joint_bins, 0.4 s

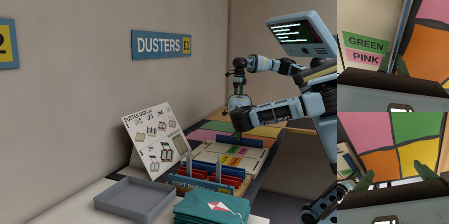R joints 135 47 -100 89 -76 94 -139, 545 -291 252, 0 1 -100, 0 -100 -1, 110. L joints 96 10 -80 92 71 -97 80, 464 -14 67, 1 0 -100, 1 -100 0, 20. Torso joints 419. Base. Camera 79 1514 551, 46 -86 -21, -88 -47 -1

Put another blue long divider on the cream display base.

128 128 128 128 128 128 128 255 141 141 137 144 144 116 131 47 128 128 128 128
